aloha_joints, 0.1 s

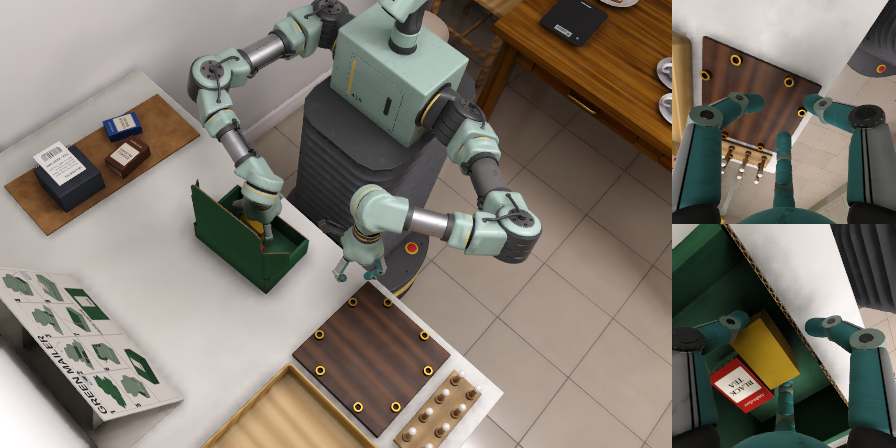R joints 96 9 -103 89 138 -109 -8, 453 -23 50, -17 -16 -97, -51 86 -5, 70, tips 0 -47 147, 28 16 145, -41 27 147. L joints 116 52 -103 113 -113 111 -105, 454 271 189, 8 3 -100, -62 -78 -7, 47, tips 0 31 146, 27 -16 147, -27 -16 147. Torso joints 262. Base. Camera 1044 561 1489, -43 -26 -86, -68 73 11
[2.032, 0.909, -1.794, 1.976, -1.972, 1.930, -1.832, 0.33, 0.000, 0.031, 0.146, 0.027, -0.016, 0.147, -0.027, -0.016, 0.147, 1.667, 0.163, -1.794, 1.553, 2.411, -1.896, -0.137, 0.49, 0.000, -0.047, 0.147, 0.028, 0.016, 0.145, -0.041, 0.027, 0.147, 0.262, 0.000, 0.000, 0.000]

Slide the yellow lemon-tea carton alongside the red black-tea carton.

[2.032, 0.908, -1.793, 1.976, -1.971, 1.931, -1.831, 0.33, 0.000, 0.032, 0.146, 0.027, -0.016, 0.146, -0.027, -0.016, 0.147, 1.653, 0.102, -1.789, 1.495, 2.408, -1.908, -0.164, 0.38, 0.000, -0.036, 0.146, 0.028, 0.017, 0.145, -0.031, 0.014, 0.145, 0.262, 0.000, 0.000, 0.000]
